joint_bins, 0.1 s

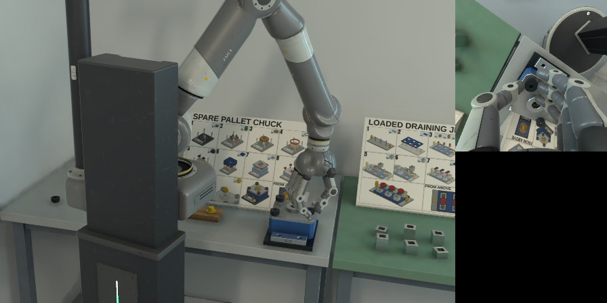R joints 61 26 19 125 -25 38 -172, 363 -287 864, -3 3 -100, -67 74 4, 24, tips 0 -25 176, 30 19 178, 0 23 179, -30 19 177. Torso joints 742. Base. Camera -1125 -732 1575, 85 41 -34, 44 -90 3

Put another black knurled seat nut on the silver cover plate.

127 130 128 126 127 131 127 15 128 128 128 128 128 128 128 128 128 128 128 128 128 128 128 128
